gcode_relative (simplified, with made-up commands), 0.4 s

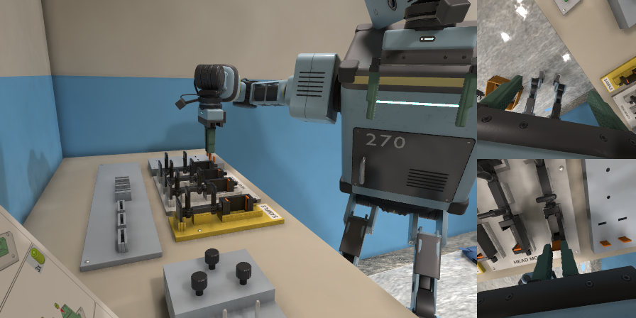R 241 -516 88, 0 0 -100, -64 -77 0, 15. L 432 -4 250, 0 0 -100, 0 -100 0, 110. Base. Camera 969 -13 300, -84 -47 -27, -49 87 2

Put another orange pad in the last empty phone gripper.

T1 G91 G1 X-0.7 Y0.1 Z-8.5 A0.0 B0.0 C-0.5 S0.0
